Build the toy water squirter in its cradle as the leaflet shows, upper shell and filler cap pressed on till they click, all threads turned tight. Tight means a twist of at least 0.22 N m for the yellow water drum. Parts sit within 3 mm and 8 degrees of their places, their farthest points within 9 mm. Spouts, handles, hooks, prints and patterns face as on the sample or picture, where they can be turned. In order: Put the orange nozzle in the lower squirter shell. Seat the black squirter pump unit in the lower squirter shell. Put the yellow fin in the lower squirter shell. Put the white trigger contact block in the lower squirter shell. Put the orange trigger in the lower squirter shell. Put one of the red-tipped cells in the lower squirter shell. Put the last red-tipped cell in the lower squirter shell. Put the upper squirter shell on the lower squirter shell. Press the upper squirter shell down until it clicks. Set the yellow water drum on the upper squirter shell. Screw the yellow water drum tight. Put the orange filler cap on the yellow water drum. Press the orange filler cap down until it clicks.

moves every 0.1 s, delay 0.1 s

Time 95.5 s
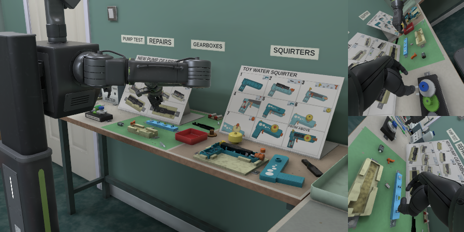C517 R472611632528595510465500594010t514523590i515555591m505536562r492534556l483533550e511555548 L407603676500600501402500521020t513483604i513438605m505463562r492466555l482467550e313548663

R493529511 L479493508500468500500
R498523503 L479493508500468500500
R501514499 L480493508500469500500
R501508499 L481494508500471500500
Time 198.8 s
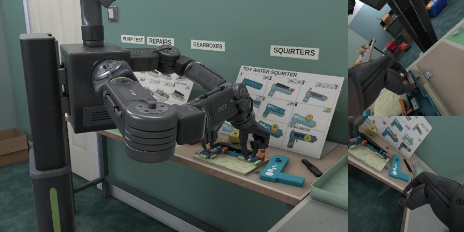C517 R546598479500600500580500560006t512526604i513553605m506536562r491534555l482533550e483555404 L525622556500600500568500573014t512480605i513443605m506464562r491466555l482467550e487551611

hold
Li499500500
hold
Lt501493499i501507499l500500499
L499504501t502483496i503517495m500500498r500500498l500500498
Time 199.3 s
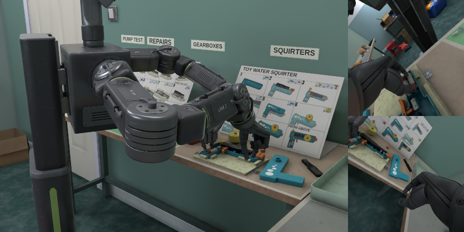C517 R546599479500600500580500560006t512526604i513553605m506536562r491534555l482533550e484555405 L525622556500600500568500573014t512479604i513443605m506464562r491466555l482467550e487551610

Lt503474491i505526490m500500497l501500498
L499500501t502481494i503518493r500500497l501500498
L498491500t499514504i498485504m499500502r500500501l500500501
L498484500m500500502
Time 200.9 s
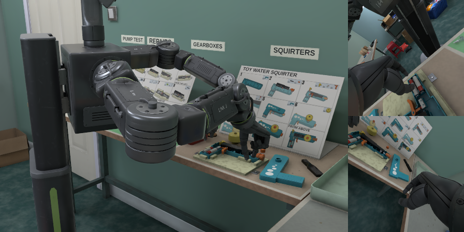C517 R546599479500600500580500560006t512526604i513553605m506536562r491534555l482533550e483555404 L525612556500600500568500573014t513479604i513442605m506464562r491467555l482467550e486547612

hold
hold
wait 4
B501497504
B502490514
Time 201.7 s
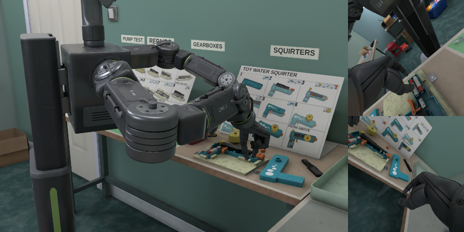C517 R546599479500600500580500560006t512526604i513553605m506536562r491534555l482533550e483555404 L525612556500600500568500573014t513479604i513442605m506464562r491467555l482467550e486547612

B505479529
B508468544
B511459556
B512454564
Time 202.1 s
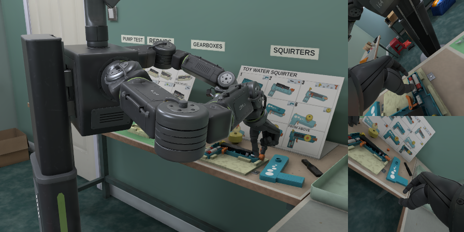C517 R556598484500600500574500568006t512526604i513553605m506536562r491534555l482533550e498555403 L527612558500600500560500580014t513479604i513442605m506464562r491467555l482467550e483547610

B514451569
B514450570
B513452567
B512458560
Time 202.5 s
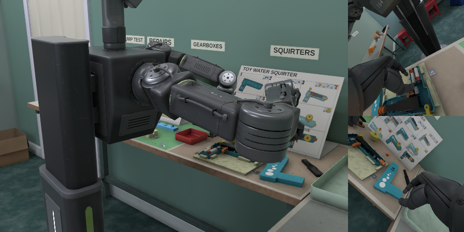C517 R575599495500600500558500581006t512526604i513553605m506536562r491534555l482533550e534555404 L531612561500600500543500590014t513479604i513442605m506464562r491467555l482467550e478547604

B510465550
B507473538
B504484523
hold
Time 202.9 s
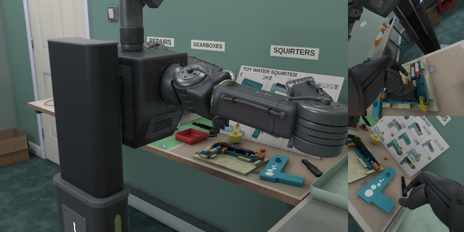C517 R587599505500600500546500589006t512526604i513553605m506536562r491534555l482533550e561555410 L534612565500600500530500596014t513479604i513442605m506464562r491467555l482467550e474546599

hold
B500500500
Rt500498501i500503501m499500501
Rt500489502i500513502m499500511r500499505l501500502
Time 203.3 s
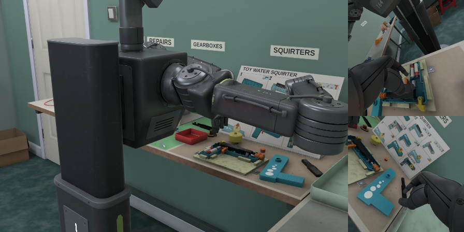C517 R586598506500600500546500589006t512526604i513553605m506536562r491534555l482533550e563555411 L533612565500600500529500596014t513479604i513442605m506464562r491467555l482467550e473546598

Rt500476502i501524502m498513531r499504527l502497514
Rt500469499i504531499m498540540r498530545l499512535
Rt500474497i504523497m499551530r496554540l494541538
Ri504513497m500536513r498547521l491554522
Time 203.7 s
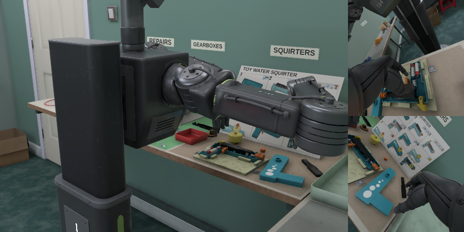C517 R587599505500600500546500589056t512500606i515581607m503558600r489545592l483534575e563555411 L533612565500600500529500596014t513479604i513442605m506464562r491467555l482467550e474547598

Rt500493498m500520501r501532503l495540504
Rm500508500r501513498l499521494
Rt500501500i500499500m500499499r501502499l501505498
R498500501500498500500t500504501i500495501m500496500r500497499l501499501
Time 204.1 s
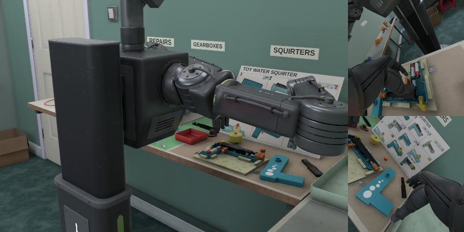C517 R587599505500600500546500589081t512490603i518589604m503588606r489589603l476584588e563555411 L533612565500600500529500596014t513479604i513442605m506464562r491467555l482467550e474547598

R497500502500495500500t500505501i500495501r500496500
R496502505500490500500t500506501i500495500m500499500r500495500l501500500
R495503507500485500500t500515502i500493501m500496500r500496500l500499501
R494505509500480500500t500503500i500498500m500497500r500498500
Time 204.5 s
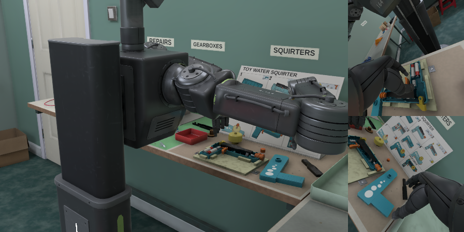C517 R586599507500600500538500592074t512496605i517582605m503583605r489583602l477582589e564555411 L533612565500600500529500596014t513479604i513442605m506464562r491467555l482467550e474547598

R493506511500476500500t500512501i500494501m500496500r500498500
R492507513500472500500t500495499i500502499m500499500r500499500l500501500
R492507514501470500500t500496499i500501499l501500500
R492507514501469500500m500501500l500499500
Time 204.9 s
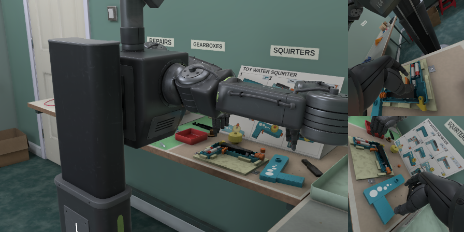C517 R584602511500600499509501600063t512503605i517578606m503579605r489581602l476582589e567552415 L533612565500600500529500596014t513479604i513442605m506464562r491467555l482467550e474547598

R492507514501469500500i500501500
R492508514501469499500
R492508514501468499500
R492508514500468499500
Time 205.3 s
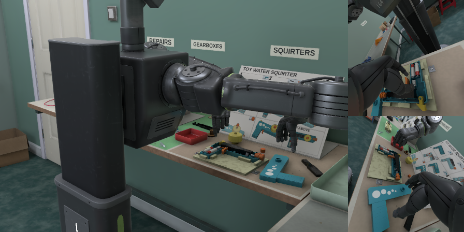C517 R581605516500600500466500594069t512498604i517580605m503580605r489581602l477578591e574547425 L533612565500600500529500596014t513479604i513442605m506464562r491467555l482467550e474546598

R491507514500468500500
R492507513500469500500
R493507512500469500500
R494507510501470500500
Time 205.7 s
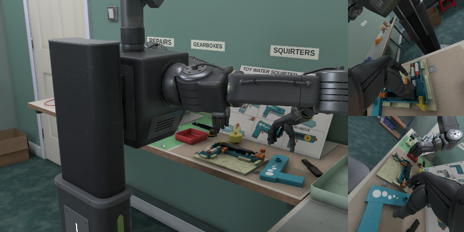C517 R579608520500600500437500577069t512498604i517580605m503580605r489581602l477578591e579545433 L533612565500600500529500596014t513479604i513442605m506464562r491467555l482467550e474546598

R494506508501471500500
R494511508500477500500e509500531
R493518509500485500500e507500527
R494521508500492499500
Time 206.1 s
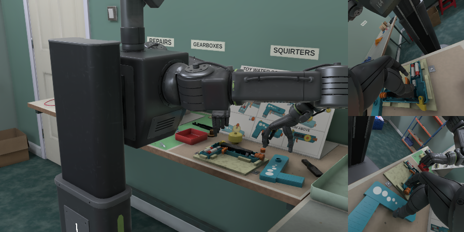C517 R578611524500600500415500553069t512498604i517580605m503580605r489581602l477578591e583544444 L533612565500600500529500596014t513479604i513442605m506464562r491467555l482467550e474546598

R496519505
R498513502
R498508500500500500500
R499504500
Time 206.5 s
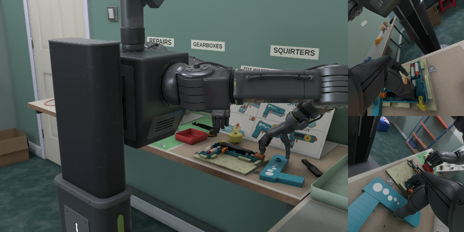C517 R577618525500600500413500549069t512498604i517580605m503580605r489581602l477578591e584545450 L533612565500600500529500596014t513479604i513442605m506464562r491467555l482467550e473546598

hold
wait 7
R498499500
R498499501
hold
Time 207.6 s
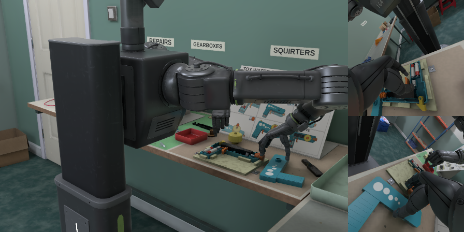C517 R577619526500600500413500549069t512498604i517580605m503580605r489581602l477578591e584546450 L533612565500600500529500596014t513479604i513442605m506464562r491467555l482467550e473546598

hold
R498499500
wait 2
R499504498
R499511496
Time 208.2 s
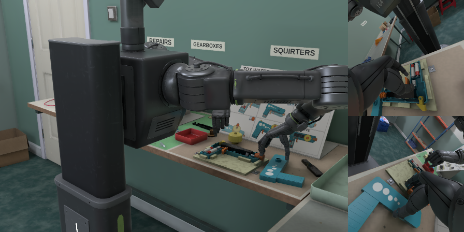C517 R576619526500600500413500549069t512498604i517580605m503580605r489581602l477578591e584546450 L533612565500600500529500596014t513479604i513442605m506464562r491467555l482467550e473546598

R500518496500501500500
R500523497
R499522498
R498516499
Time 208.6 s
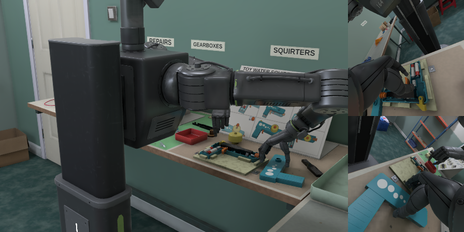C517 R577625525500600500413500550069t512498604i517580605m503580605r489581602l477578591e584548451 L533612565500600500529500596014t513479604i513442605m506464562r491467555l482467550e473546598

R498509500
R499505500
hold
R499503500499500499500
